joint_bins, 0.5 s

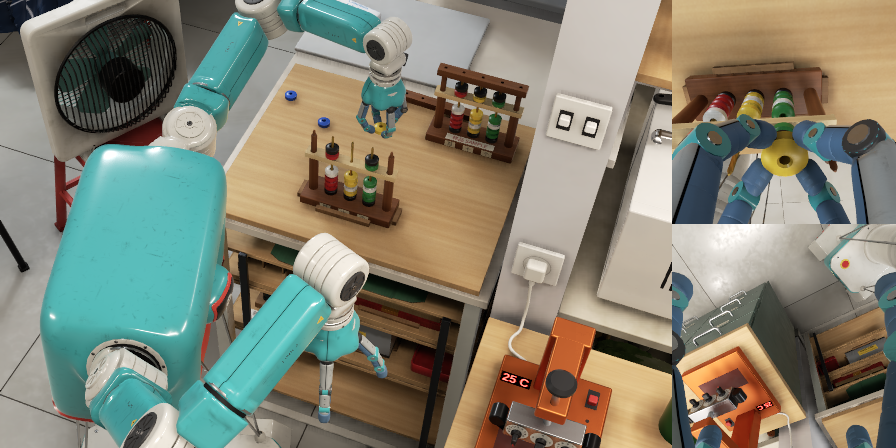R joints 147 78 -95 93 135 -115 -40, 349 -297 1197, 0 0 -100, 0 100 0, 126, tips 0 -73 123, 72 0 123, 0 72 123, -72 0 123. L joints 87 93 -62 107 -72 100 61, 415 409 977, 0 1 -100, 92 40 1, 22, tips 0 17 123, 16 0 123, 0 -19 122, -20 0 123. Torso joints 313. Base. Camera 373 -1029 2349, -2 65 -76, 100 6 3

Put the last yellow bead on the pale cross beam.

128 128 128 128 128 128 128 255 128 128 128 128 128 128 128 128 128 128 128 128 133 147 138 164 147 130 161 15 128 128 128 128 128 128 128 128 128 128 128 128 128 128 128 128
